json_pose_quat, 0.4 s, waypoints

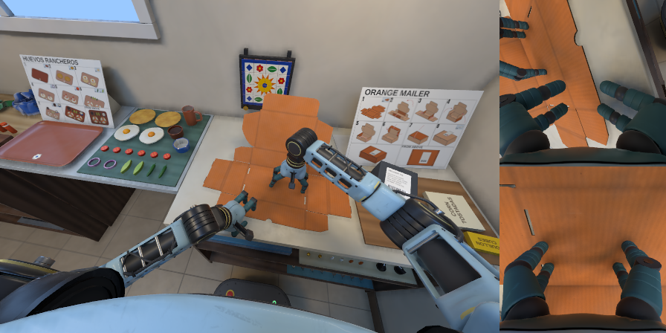R 496 -86 16, 1 -1 -100, 9 100 -1, 103, tips 19 -56 131, 19 63 131, -19 56 131, -19 -54 132. L 356 54 27, 51 -39 -77, -66 39 -64, 40, tips 19 28 112, 19 -28 113, -19 -29 113, -19 28 113. Base. Head 8 52. Camera 122 11 579, 61 9 -79, 14 -99 0
{"right": {"position": [0.496, -0.086, 0.016], "rotation": [0.008, 0.045, 0.999, -0.004], "gripper": 0.103, "thumb": [0.019, -0.056, 0.131], "index": [0.019, 0.063, 0.131], "middle": [-0.019, 0.056, 0.131], "ring": [-0.019, -0.054, 0.132]}, "left": {"position": [0.356, 0.054, 0.027], "rotation": [0.140, -0.454, 0.823, -0.312], "gripper": 0.040, "thumb": [0.019, 0.028, 0.112], "index": [0.019, -0.028, 0.113], "middle": [-0.019, -0.029, 0.113], "ring": [-0.019, 0.028, 0.113]}, "base": [0.000, 0.000, 0.000], "head": [0.140, 0.907]}

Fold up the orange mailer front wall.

{"right": {"position": [0.496, -0.088, 0.001], "rotation": [0.001, 0.046, 0.999, -0.016], "gripper": 0.087, "thumb": [0.019, -0.054, 0.131], "index": [0.019, 0.055, 0.132], "middle": [-0.019, 0.052, 0.132], "ring": [-0.019, -0.052, 0.132]}, "left": {"position": [0.360, 0.054, 0.014], "middle": [-0.019, -0.028, 0.113], "ring": [-0.019, 0.029, 0.113]}, "head": [0.137, 0.908]}
